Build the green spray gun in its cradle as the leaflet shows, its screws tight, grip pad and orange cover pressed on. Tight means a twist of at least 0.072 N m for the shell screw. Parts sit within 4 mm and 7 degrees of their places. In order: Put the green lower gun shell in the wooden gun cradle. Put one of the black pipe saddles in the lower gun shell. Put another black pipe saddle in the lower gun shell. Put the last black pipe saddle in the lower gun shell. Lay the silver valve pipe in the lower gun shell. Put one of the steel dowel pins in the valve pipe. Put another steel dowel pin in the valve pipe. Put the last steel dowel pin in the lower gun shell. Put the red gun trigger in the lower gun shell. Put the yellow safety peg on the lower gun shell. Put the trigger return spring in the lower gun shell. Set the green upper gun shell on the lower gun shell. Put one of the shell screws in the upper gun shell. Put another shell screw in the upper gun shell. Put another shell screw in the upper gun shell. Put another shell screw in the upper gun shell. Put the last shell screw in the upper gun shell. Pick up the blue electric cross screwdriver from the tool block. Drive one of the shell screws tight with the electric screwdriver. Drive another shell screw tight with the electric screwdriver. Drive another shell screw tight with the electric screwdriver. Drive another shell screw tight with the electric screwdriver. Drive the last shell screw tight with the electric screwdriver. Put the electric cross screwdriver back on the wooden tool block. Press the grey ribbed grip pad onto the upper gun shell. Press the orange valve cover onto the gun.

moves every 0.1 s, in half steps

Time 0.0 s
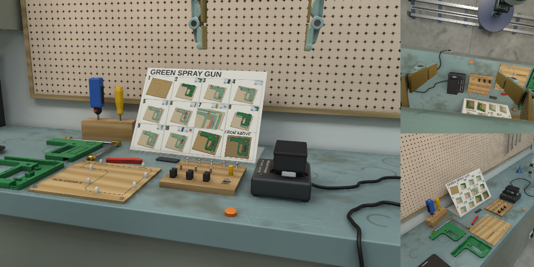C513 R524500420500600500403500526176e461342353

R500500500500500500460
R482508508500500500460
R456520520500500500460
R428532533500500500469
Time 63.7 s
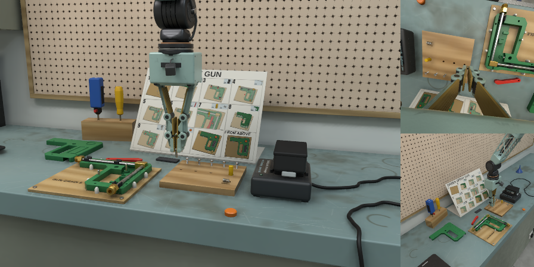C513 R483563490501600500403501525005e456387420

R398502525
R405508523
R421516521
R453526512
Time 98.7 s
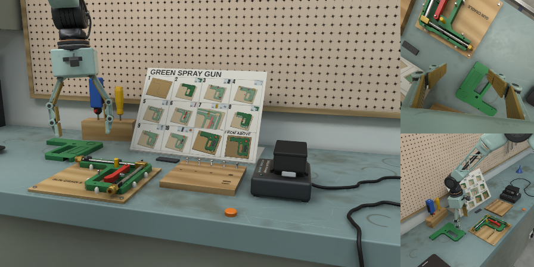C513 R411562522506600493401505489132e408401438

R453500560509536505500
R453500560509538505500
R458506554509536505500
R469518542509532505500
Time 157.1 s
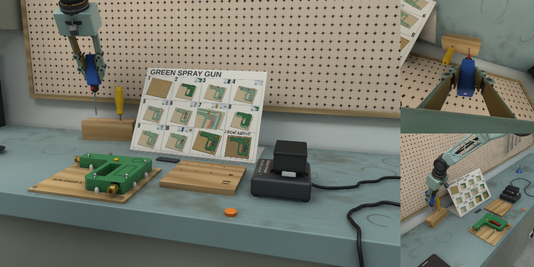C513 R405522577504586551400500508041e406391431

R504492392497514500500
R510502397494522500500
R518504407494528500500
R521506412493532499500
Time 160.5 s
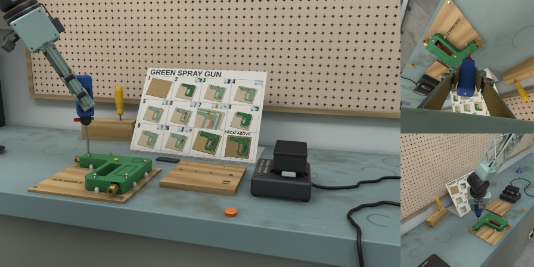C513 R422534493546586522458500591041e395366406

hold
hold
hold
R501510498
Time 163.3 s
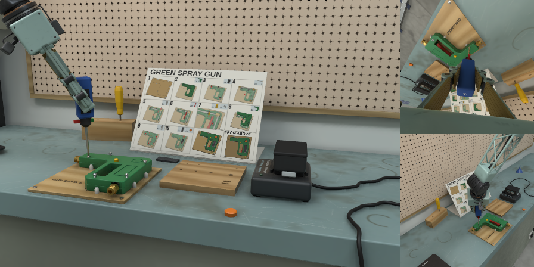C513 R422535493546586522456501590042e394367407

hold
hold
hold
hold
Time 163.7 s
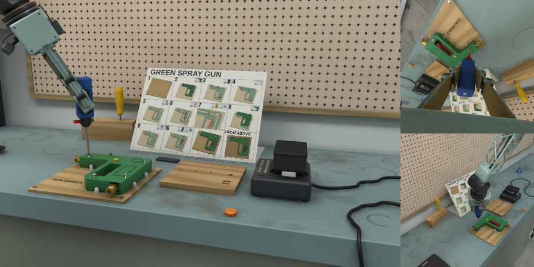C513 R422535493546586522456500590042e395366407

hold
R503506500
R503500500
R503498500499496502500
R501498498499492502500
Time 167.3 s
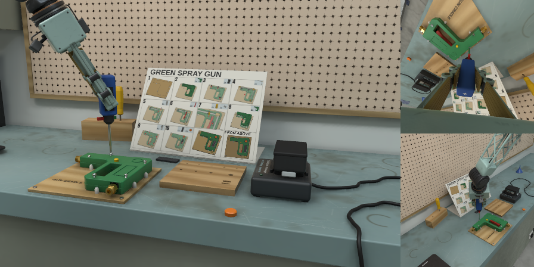C513 R437534498546586521457500590042e403367409

hold
hold
hold
hold
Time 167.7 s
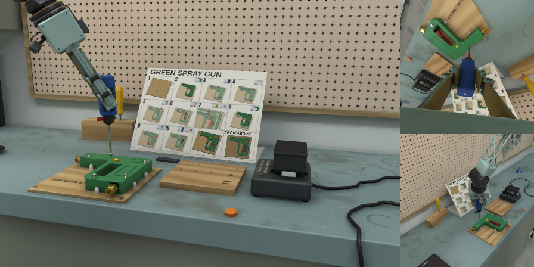C513 R436535498546586521458500591042e403368409

R500514500500500503500
hold
hold
hold
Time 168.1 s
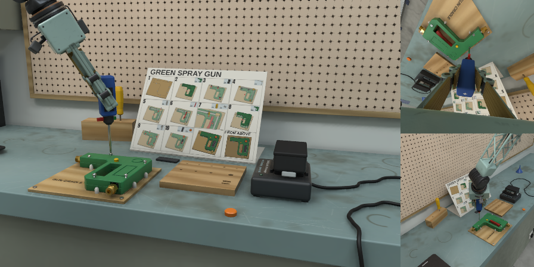C513 R436535498546586521458500591042e403368409

hold
hold
hold
R500512500
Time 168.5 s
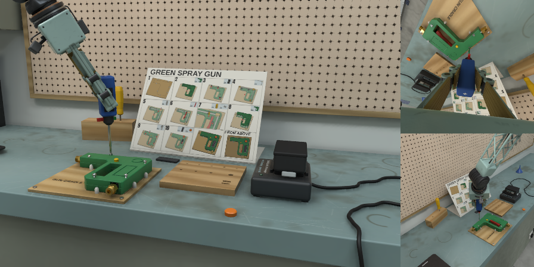C513 R436535498546586521457500591042e403368409

hold
hold
R500512500
hold
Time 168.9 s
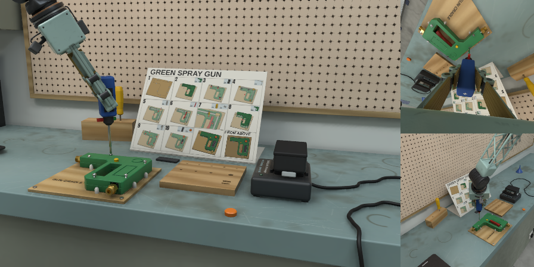C513 R436535498546586521457500591042e403368410

hold
hold
R500512500
hold
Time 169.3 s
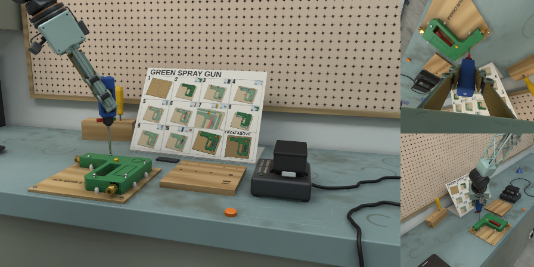C513 R436536498546586522457500590042e403368410

hold
hold
hold
R501512498
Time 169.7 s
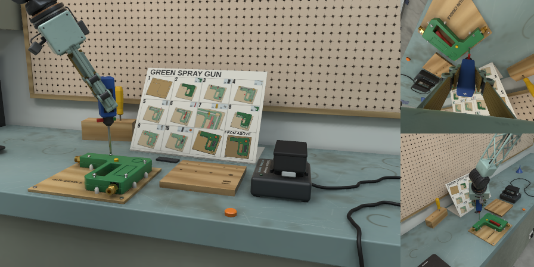C513 R436536498546586522457500590042e403368410

hold
hold
hold
hold
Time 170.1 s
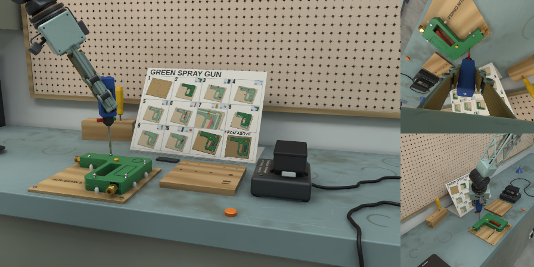C513 R436536498546586522456500590042e403368410

hold
hold
R503506500
R503500500499502502500
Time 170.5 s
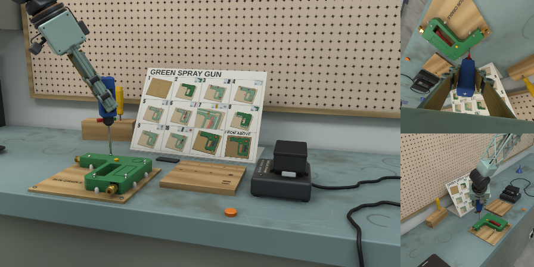C513 R437536498545586522456500590042e403368409

R503498500499498502500
R500496500500492500500
R500494500500490500500
R500488500
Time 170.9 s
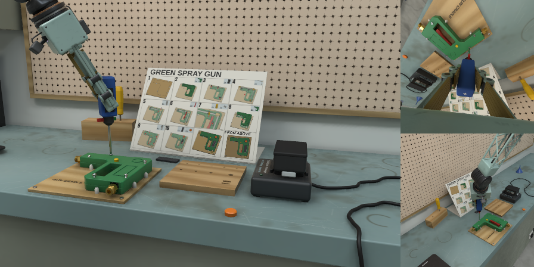C513 R437535498544587524452500588041e404367408

R502478501
R505472497500502500500
R530478481500504500500
R560490462500504500500
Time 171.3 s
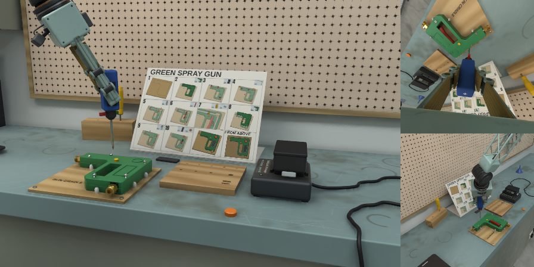C513 R440531496544587523453500588041e406364405

R582496447500504500500
R588494442500506500500
R584496444
R573498453498506499500
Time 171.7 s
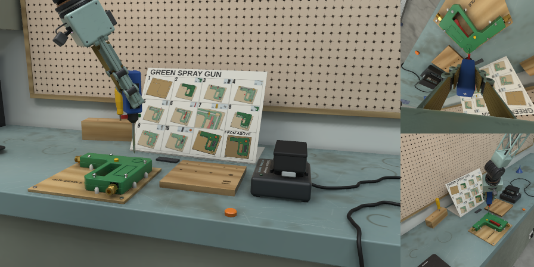C513 R458531484544587523455499589041e416359400

R552504466
R529510483
R511512494497502497500
hold
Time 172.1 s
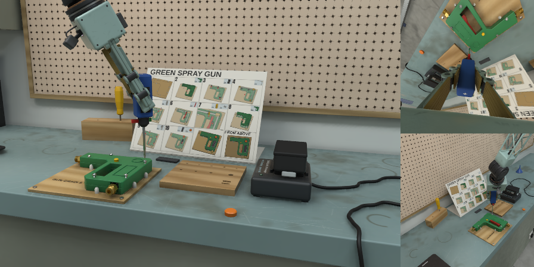C513 R464532481545587521457500590041e420359399

hold
hold
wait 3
R500502500
R500506500
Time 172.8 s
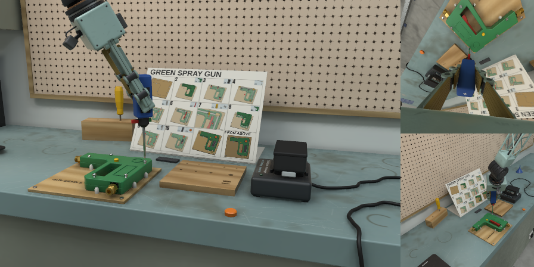C513 R464533481545587521457500590041e420360400

R500510500
R500510500
R500508500
R500508500
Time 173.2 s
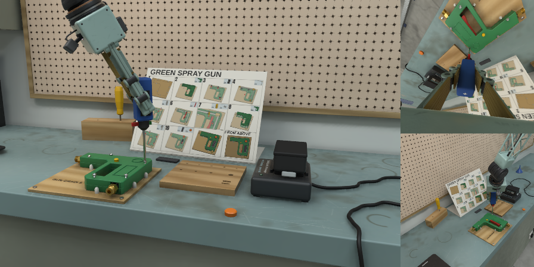C513 R464534481545587521457500590041e420361401

hold
hold
hold
hold
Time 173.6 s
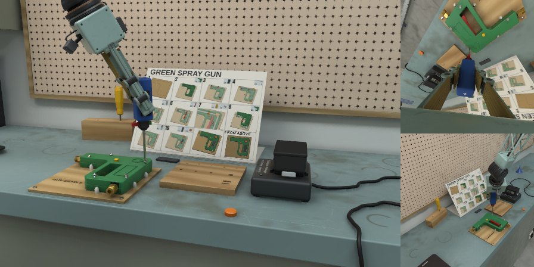C513 R464534481545587521457500590041e420361401

hold
R500510500
R500512500
R498514499
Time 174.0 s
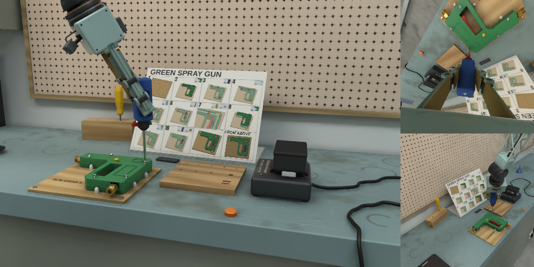C513 R463535481546586521457500590042e420361401

hold
hold
hold
hold
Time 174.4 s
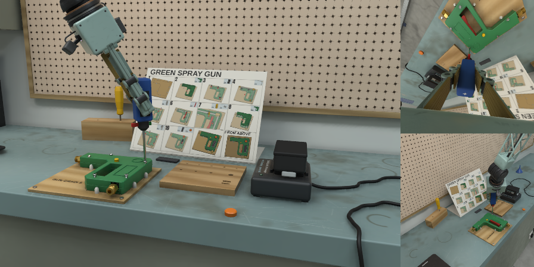C513 R463535481546586521457500590042e420361402

hold
hold
R502512501
hold
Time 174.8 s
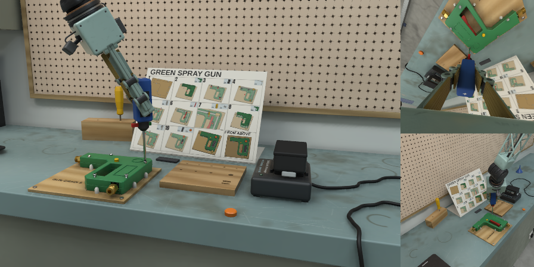C513 R463535481546586521457500590042e420361402

R500512500
hold
hold
R500512500
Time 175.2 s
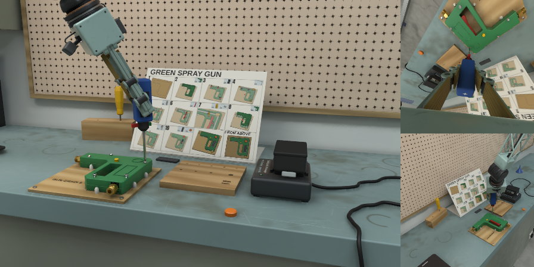C513 R463535481546586521457500590042e420361402

hold
hold
hold
R500512500
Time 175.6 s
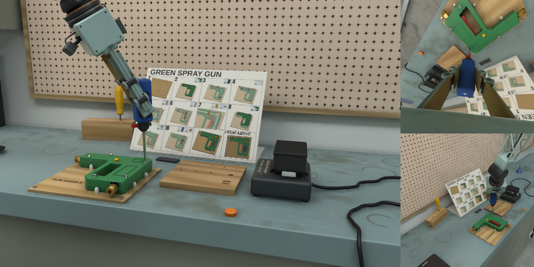C513 R463535481546586521457500590042e420361402

hold
R500512500
hold
R500512500
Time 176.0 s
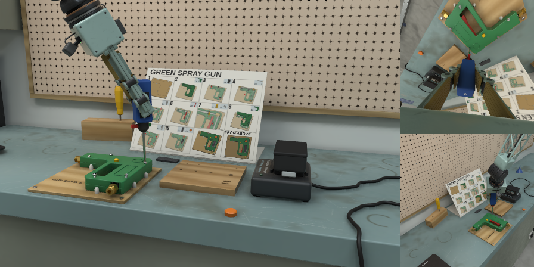C513 R463536481546586521457500590042e420361402

R502512501
hold
hold
hold
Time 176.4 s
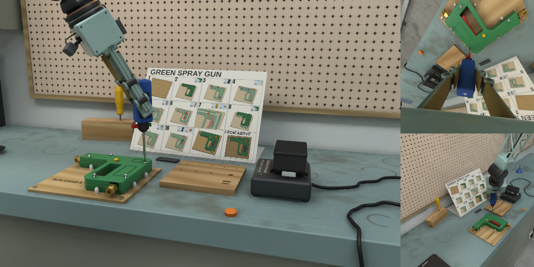C513 R463536481546586521456501590042e420362402

hold
hold
hold
hold
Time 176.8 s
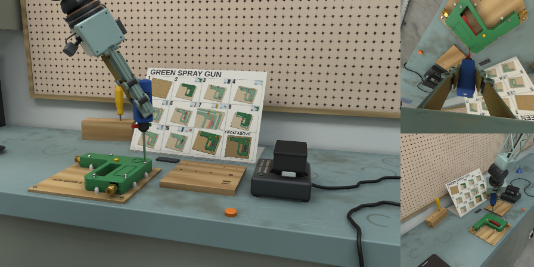C513 R463536481546586522456501590042e420362402

hold
R500506500
R500500500
R503498500502498501500
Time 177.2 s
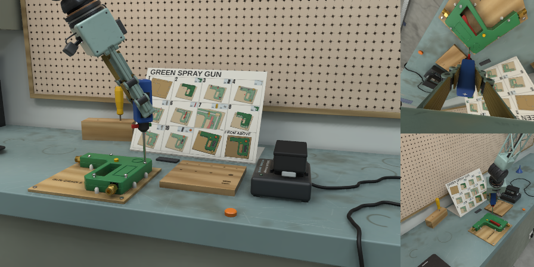C513 R463536481546586521456501590042e420361402

R503496500502492501500
R500492500502492501500
R500488500
R498478499
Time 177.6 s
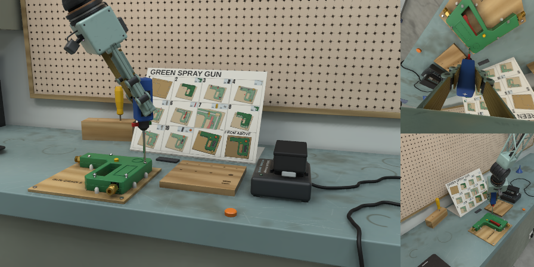C513 R464534481544587524452500588041e421360400

R498474496
R490478469500502500500
R483490440500504500500
R478496416500506500500
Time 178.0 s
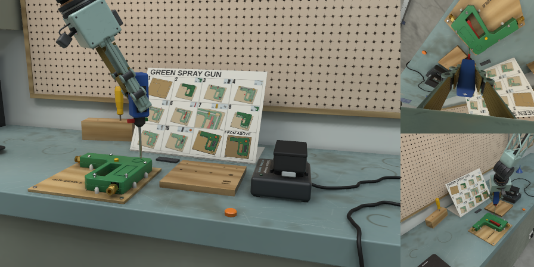C513 R461531473544586524454499589041e420356395

R474496408497506500500
R476498412497506500500
R479500423497506500500
R487506448
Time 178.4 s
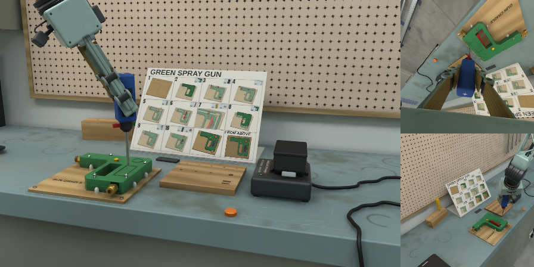C513 R457530457545586524456498590041e416351388

R493512472
R498512490
R500506497497502500500
hold
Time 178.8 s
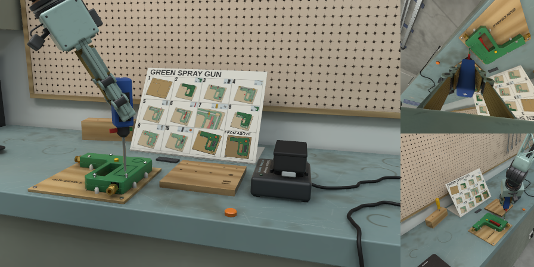C513 R456532454545587521458500591041e416351388

hold
hold
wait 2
R502502501
R502506501
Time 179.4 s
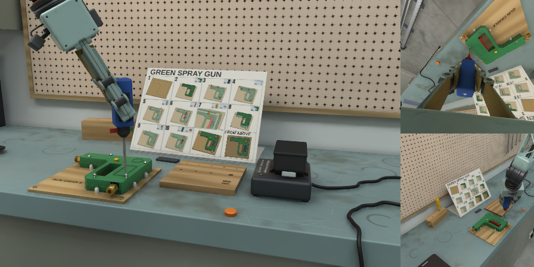C513 R456533455545587521458500591041e416351388

R502510501
R500510500
R500510500
R500508500
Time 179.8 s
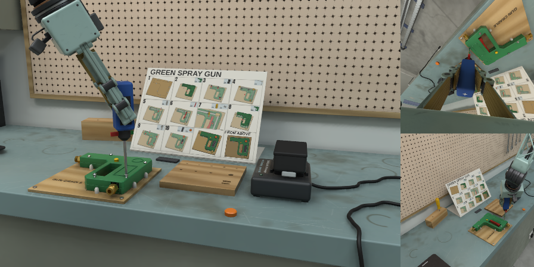C513 R457534455545587521458500591041e416353390

R500506500
hold
hold
R500506500
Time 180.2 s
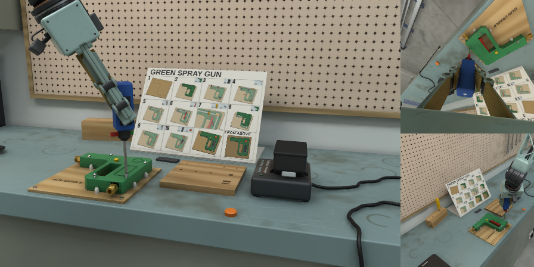C513 R457535455546586521458500591041e416353391

hold
R500508500
R500510500
R500512500
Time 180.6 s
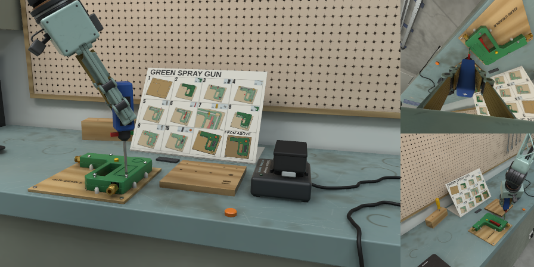C513 R457535455546586521458500591042e416353391

R500514500
hold
hold
hold
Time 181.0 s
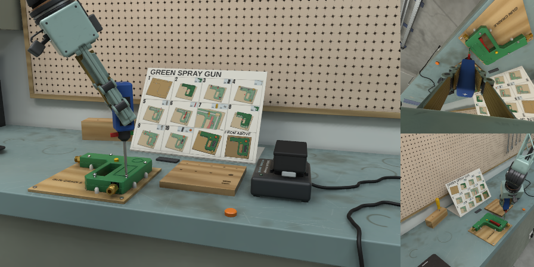C513 R456535455546586522457500591042e416353391

hold
hold
R500512500
hold
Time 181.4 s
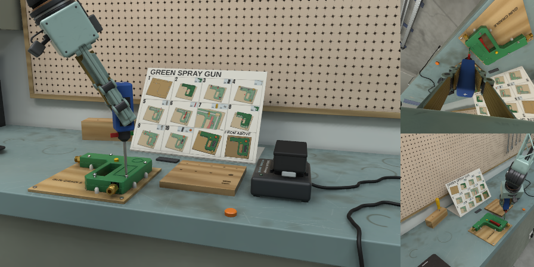C513 R456535455546586522458500591042e416353391

R500512500
R500512500
hold
R500512500
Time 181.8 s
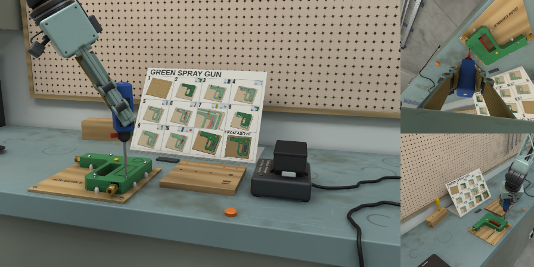C513 R456535455546586522457500591042e416353392

hold
hold
hold
hold
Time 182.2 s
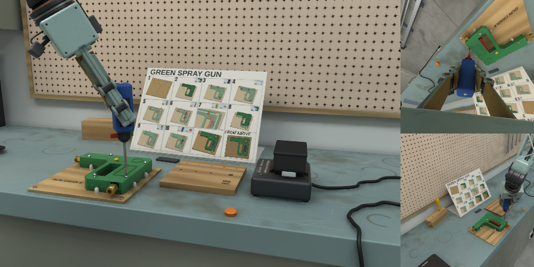C513 R456535455546586521457500591042e416354392

R500512500
hold
R500514500
hold
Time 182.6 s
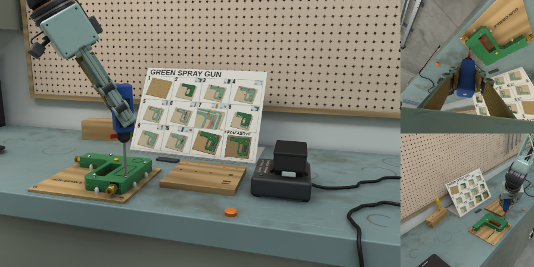C513 R456536455546586522457500590042e416354392

hold
hold
hold
hold
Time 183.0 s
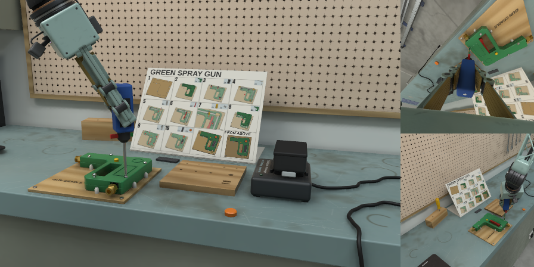C513 R456536455546586522456501590041e416354392

hold
hold
R502506501
R502500501500502503500
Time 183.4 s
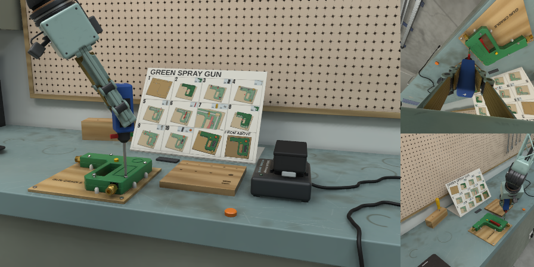C513 R456536455546586521457501590042e416354392

R503498500500496503500
R501496498502492501500
R500492500502492501500
R498488499500496500500
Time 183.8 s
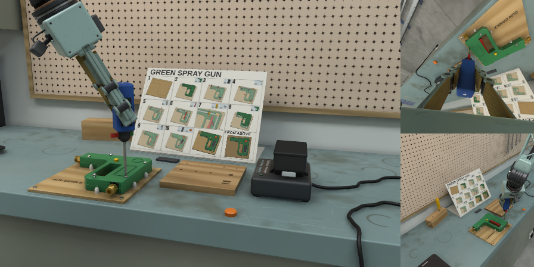C513 R457535455544587524452500588041e417353390

R500480500
R494474500500502500500
R466478499500504500500
R435488501498506499500
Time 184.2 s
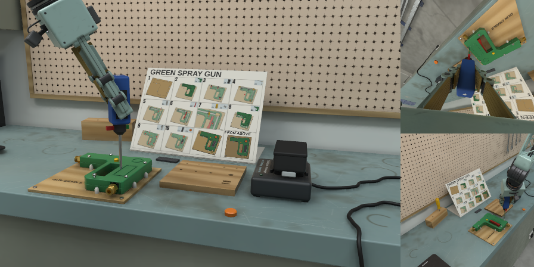C513 R453531455544587524454499589041e416350386

R416494501500506497500
R419498501498506499500
R443506501500504503500
R466514502500502503500
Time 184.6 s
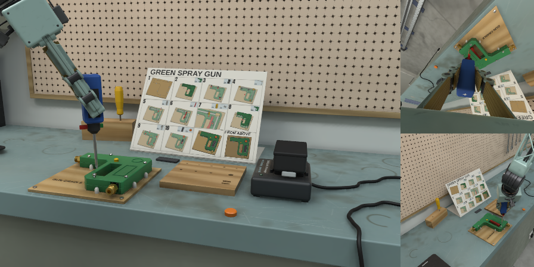C513 R438531455546586521457500590041e404351387

hold
hold
R501498498
hold
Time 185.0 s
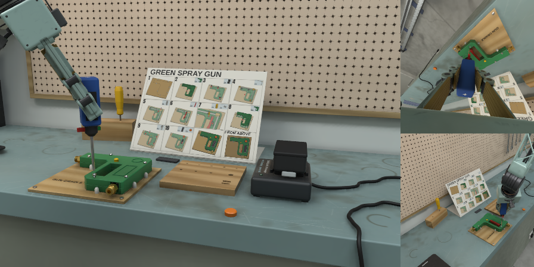C513 R438532455545587522457500590041e404352388

hold
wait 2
R500502500
R500506500
R500510500
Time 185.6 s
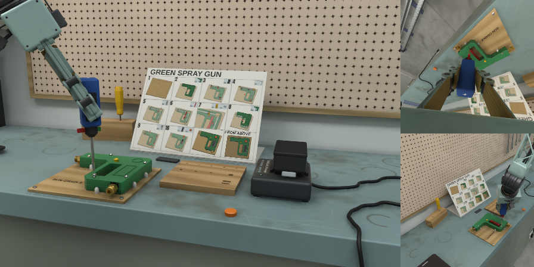C513 R438533455545586522457500590041e404352389

R498510499
R498510499
R500508500
R500506500499500502500
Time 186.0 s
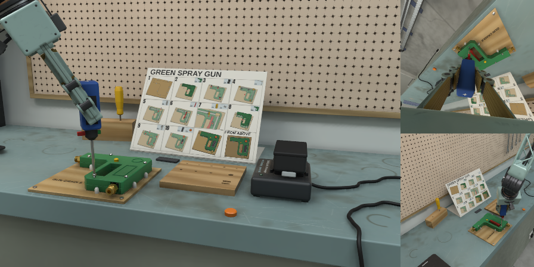C513 R438535455546586522457500590041e403353391

hold
hold
hold
hold
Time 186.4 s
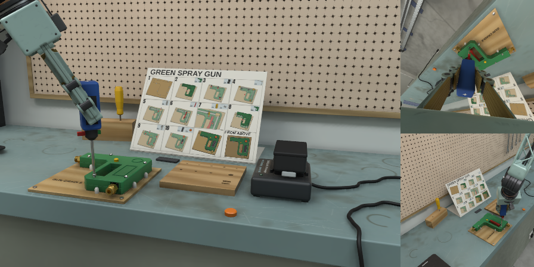C513 R438535455546586522457500590041e403353391

R500506500
R500508500
R500510500
R498514499
